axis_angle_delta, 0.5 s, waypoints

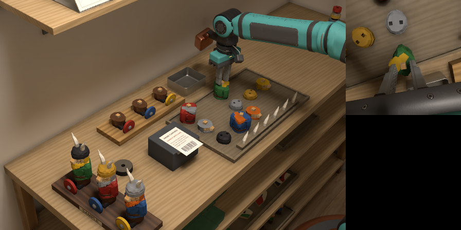R 693 40 82, 0 0 -100, 5 100 0, 27. Base. Camera -240 1190 1043, 57 -55 -61, -68 -73 3

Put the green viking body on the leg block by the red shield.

position: 0.1 0.0 -0.5; rotation: -0.02 0.06 -1.00 0.5; gripper: 0.0
base: 0.0 0.0 0.0
